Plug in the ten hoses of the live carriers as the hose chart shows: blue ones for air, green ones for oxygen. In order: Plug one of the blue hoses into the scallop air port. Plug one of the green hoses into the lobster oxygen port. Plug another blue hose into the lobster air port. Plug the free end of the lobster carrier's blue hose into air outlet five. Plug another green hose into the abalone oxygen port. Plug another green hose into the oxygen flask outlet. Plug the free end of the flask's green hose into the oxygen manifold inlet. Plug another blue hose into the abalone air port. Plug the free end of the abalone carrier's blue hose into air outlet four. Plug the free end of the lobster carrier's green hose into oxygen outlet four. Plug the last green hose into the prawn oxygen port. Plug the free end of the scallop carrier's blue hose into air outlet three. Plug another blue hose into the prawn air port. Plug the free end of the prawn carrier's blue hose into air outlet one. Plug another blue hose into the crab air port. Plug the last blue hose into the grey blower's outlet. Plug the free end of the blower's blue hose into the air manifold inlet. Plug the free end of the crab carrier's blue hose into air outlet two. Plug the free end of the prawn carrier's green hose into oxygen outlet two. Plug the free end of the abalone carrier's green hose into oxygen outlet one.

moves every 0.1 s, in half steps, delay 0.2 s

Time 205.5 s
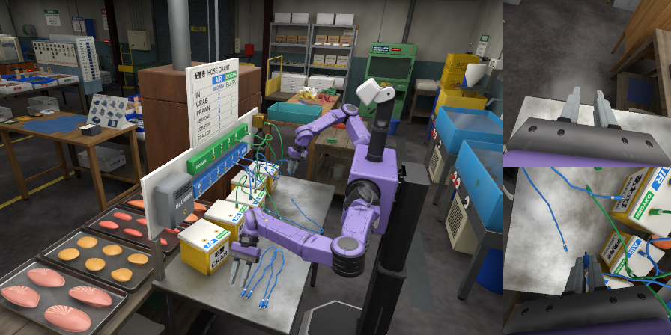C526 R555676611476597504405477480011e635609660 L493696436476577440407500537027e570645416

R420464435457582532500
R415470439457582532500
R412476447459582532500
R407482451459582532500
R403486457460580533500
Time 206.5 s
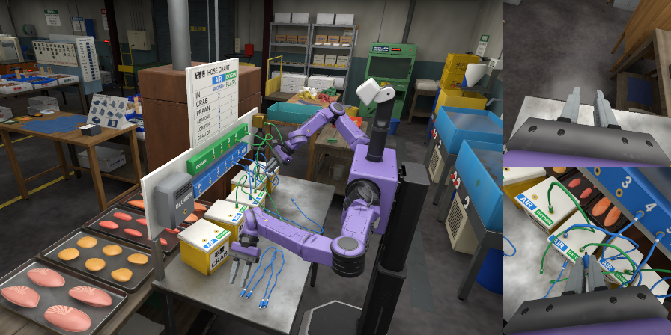C526 R522664590438578504462465586011e612606648 L493696436476577440407500537027e570645416

R373510501461578531500
R377512511464572529500
R396510516471558525500
R422506516480542519500
R455502512
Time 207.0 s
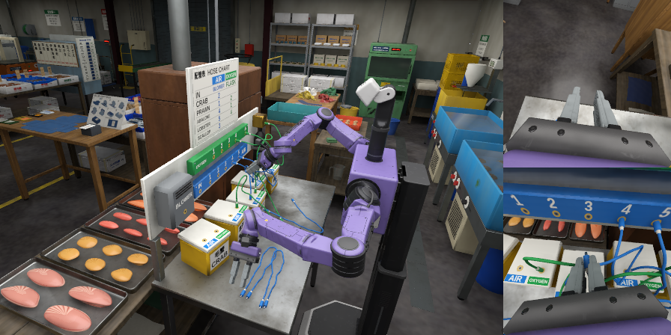C526 R498666588430568521519489598011e595611635 L493696436476577440407500537027e570645416

R479500506
hold
hold
hold
hold
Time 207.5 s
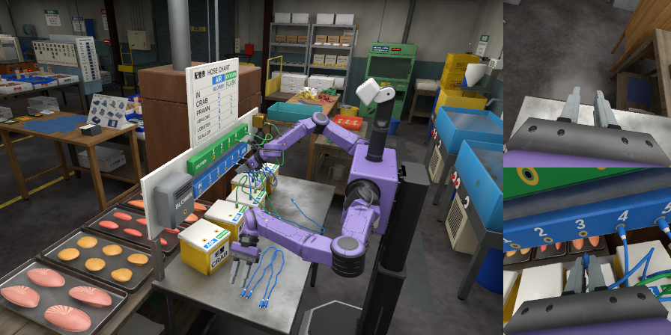C526 R488667591429564529537500593012e589614630 L493696436476577440407500537027e570645416

hold
hold
R499500498
R499500498500502500500
hold
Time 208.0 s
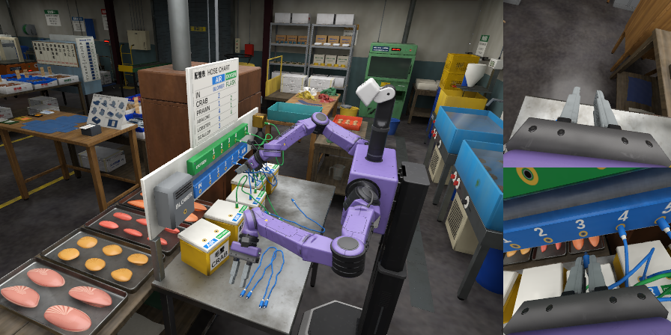C526 R488667591429564529537500593012e589614630 L493696436476577440407500537027e570645416

hold
hold
hold
hold
hold
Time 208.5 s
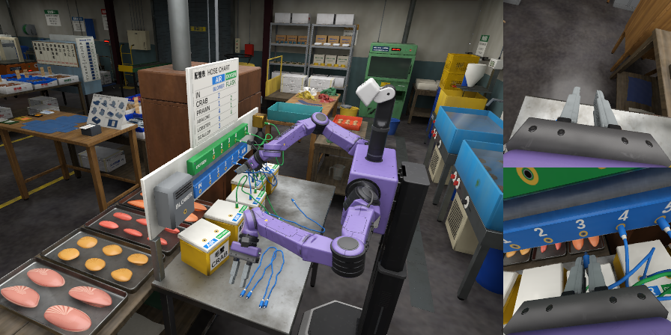C526 R488667590429564529538500593012e589614629 L493696436476577440407500537027e570645416

R485500506
R468500513499500503500
R452500519
R444498522
R451500522
